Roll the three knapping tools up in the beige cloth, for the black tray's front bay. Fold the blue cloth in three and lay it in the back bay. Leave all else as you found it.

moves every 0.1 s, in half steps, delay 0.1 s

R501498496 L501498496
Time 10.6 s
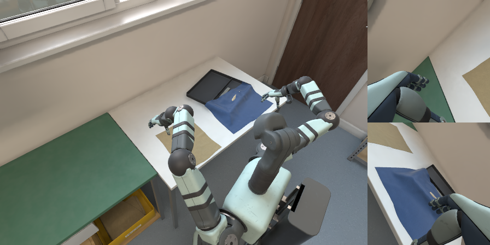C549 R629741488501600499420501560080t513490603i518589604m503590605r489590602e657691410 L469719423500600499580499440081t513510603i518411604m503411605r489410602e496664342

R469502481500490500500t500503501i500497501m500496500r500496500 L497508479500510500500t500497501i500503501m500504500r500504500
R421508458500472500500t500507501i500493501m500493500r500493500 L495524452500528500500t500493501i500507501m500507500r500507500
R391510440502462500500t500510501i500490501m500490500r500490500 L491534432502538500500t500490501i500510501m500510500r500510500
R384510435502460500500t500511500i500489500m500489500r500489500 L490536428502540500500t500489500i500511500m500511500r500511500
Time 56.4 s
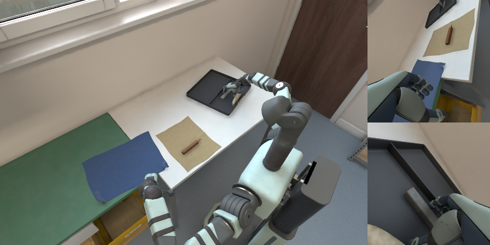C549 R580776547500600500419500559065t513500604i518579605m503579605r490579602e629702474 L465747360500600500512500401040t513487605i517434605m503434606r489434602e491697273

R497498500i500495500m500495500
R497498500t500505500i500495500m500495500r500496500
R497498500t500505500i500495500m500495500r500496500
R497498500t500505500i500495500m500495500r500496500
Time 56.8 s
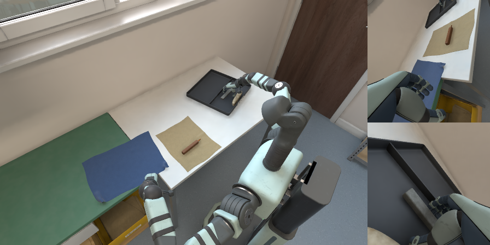C549 R579776547500600500419500559055t513506604i518574605m504573605r490575602e628702475 L465747360500600500512500401040t513487605i517434605m503434606r489434602e491697273

R498496501t500505500i500495500m500495500r500496500
R498496501t500504500i500495500m500495500r500495500
R497498500t500504500i500495500m500495500r500495500
R497498500t500504500i500495500m500495500r500495500
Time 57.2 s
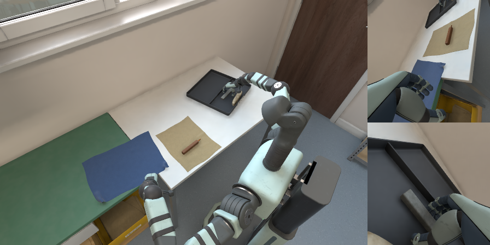C549 R579776548500600500419500559044t513511604i518568605m504568605r490570602e627702475 L465747360500600500512500401040t513487605i517434605m503434606r489434602e491697273

R497498500t500504500i500495500m500495500r500495500
R497498500t500504500i500495500m500495500r500495500
R497498500t500504500i500495500m500495500r500495500
R497498500t500504500i500495500m500495500r500495500
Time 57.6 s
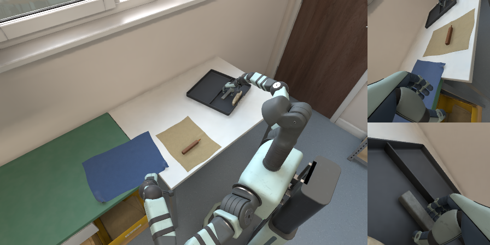C549 R578776548500600500419500559034t513515604i517562605m504562605r490564602e626702475 L465747360500600500512500401040t513487605i517434605m503434606r489434602e491697273

R498498501t500504500i500495500m500495500r500494500
R498498501t500504500i500495500m500495500r500494500
R497498500t500504500i500495500m500495500r500494500
Rt500504500i500495500m500494500r500494500
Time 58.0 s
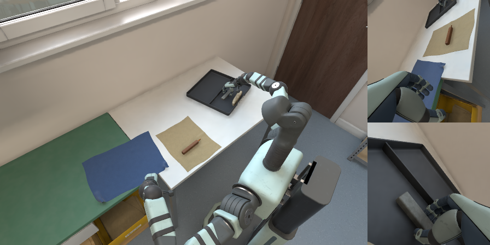C549 R577776549500600500419500559024t513520605i517557605m504556606r490557602e625703475 L465747360500600500512500401040t513487605i517434605m503434606r489434602e491697273

R499498498t500504500i500494500m500494500r500494500
R498498501t500504499i500497499m500499499r500494500
Rt501514496i500494498m500498498r500497499
Rt502523492i500491496m500496497r500496499
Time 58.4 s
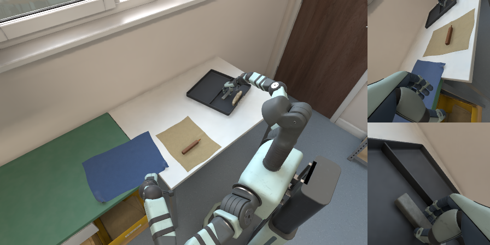C549 R577776549500600500419500559021t513519605i518553606m504553606r490552603e624703475 L465747360500600500512500401040t513487605i517434605m503434606r489434602e491697273

R500498497t502524492i500489496m500495498r500496498
Rt501523492i499487496m500493498
hold
hold
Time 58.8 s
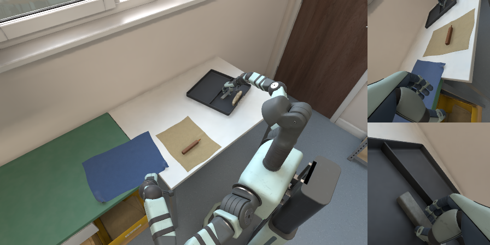C549 R577776549500600500419500559018t514522604i517554605m503553605r489552602e624703475 L465747360500600500512500401040t513487605i517434605m503434606r489434602e491697273

R502466499
R500434497
R497422490
R491428479
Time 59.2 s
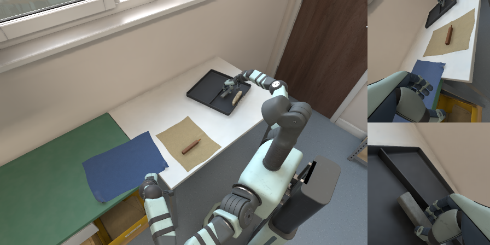C549 R576767549500600500419500559018t514522604i517554606m503553605r489551602e626697474 L465747360500600500512500401040t513487605i517434605m503434606r489434602e491697273

R472448456
R454470432500502500500
R445484418500504500500t499522492i500486495
R443492415500504500500
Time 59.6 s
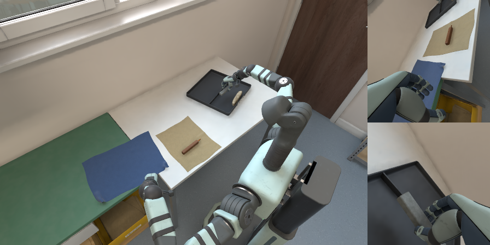C549 R569758538500600500420500560018t514522604i517554606m503553605r489551602e632692471 L465747360500600500512500401040t513487605i517434605m503434606r489434602e491697273

R443496415
R443498415498502501500
R441500414498504501500
R441498414
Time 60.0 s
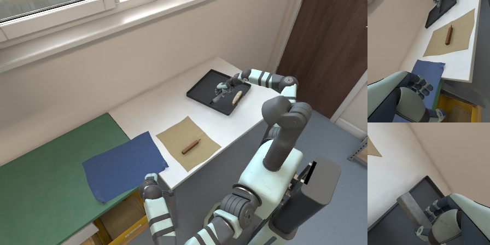C549 R556758520500600500422500562018t514522604i517554605m503553605r489551602e632689470 L465747360500600500512500401040t513487605i517434605m503434606r489434602e491697273

R441498414500502500500
R443498415
R443498415500502500500
R443500415498504501500
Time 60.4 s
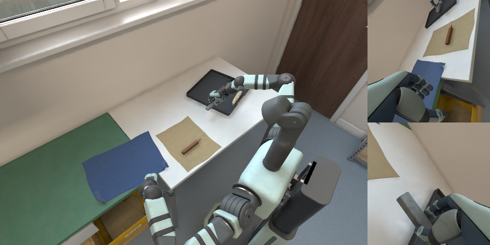C549 R543758501500600500423500564018t514522604i517554605m503553605r489551602e623683470 L465747359500600500512500401040t513487605i517434605m503434606r489434602e491697273

R441498414t498522492
R444498414500502500500
R444498414500502500500
R441500414498504501500e413478480
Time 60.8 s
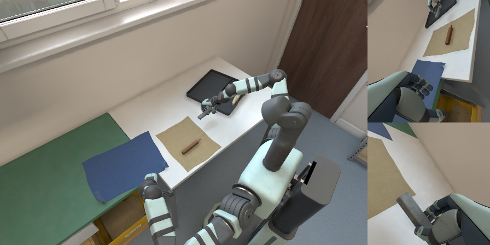C549 R530758482500600500424500565018t513522604i517553605m503553605r489552602e607676467 L464747359500600500512500401040t513487605i517434605m503434606r489434602e491697273

R443500415e410482474
R443500415500502500500e410482464
R444498414500502500500e409484457
R445498416500504500500e411488453
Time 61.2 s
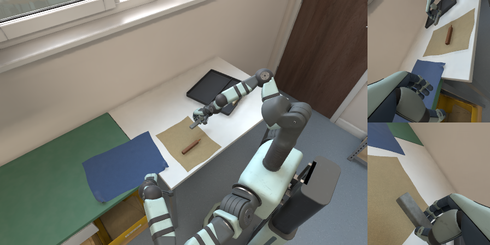C549 R516758464500600500426500567018t513522604i517553605m503553605r489552602e588671459 L464747359500600500512500401040t513487605i517434605m503434606r489434602e491697273

R445506418
R450518425498502501500
R467540449498502501500
R486558476
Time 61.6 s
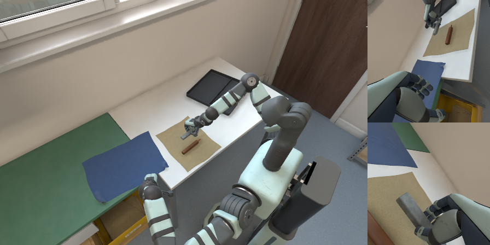C549 R505761447500600500427500569018t513522604i517553605m503553605r489552602e571673450 L464747359500600500512500401040t513487605i517434605m503434606r489434602e491697273

R498562494
R503556500
R508540494
R511524488
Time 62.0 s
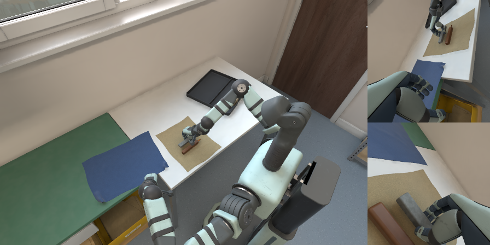C549 R504774445500600500428500569018t513522604i517553605m503553605r489552602e565680449 L464747359500600500512500401040t513487605i517434605m503434606r489434602e491697273

R509510493
hold
hold
hold
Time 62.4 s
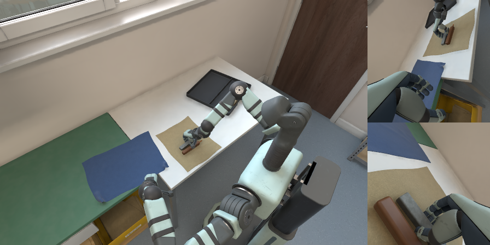C549 R505776444500600500428500569018t513522604i517553605m503553605r489552602e564680449 L464747359500600500512500401040t513487605i517434605m503434606r489434602e491697273

hold
R503498500t499517495i500490497m501495498r501497499
R503496500t499506499i500497499m500498499r500499500
R503494500t500499500i500501500m500501500r500501500
hold
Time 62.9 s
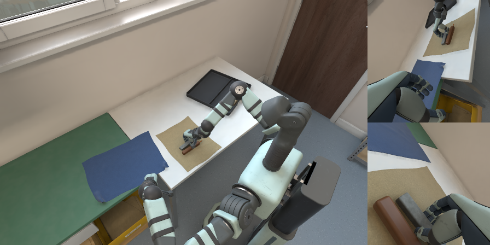C549 R505776444500600500428500569020t513520605i517554605m503553605r489552603e565680449 L464747359500600500512500401040t513487605i517434605m503434606r489434602e491697273

R502494499i500501500m500501500r500501500
R502490499t500500499i500501500m500501500r500501500
R503472500t500498500i500503500m500503500r500503500
R507452505t500495500i500506500m500507500r500508500e522476503
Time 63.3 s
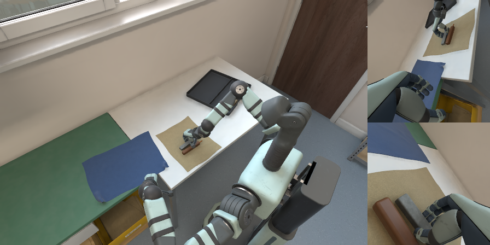C549 R505773444500600500428500569023t513519604i517556606m503555606r489554603e566678449 L464747359500600500512500401040t513487605i517434605m503434606r489434602e491697273

R522444521t500496500r500508500e542472518
R543450545500498500500t500499500
R565466571500496500500
R580484590500494500500
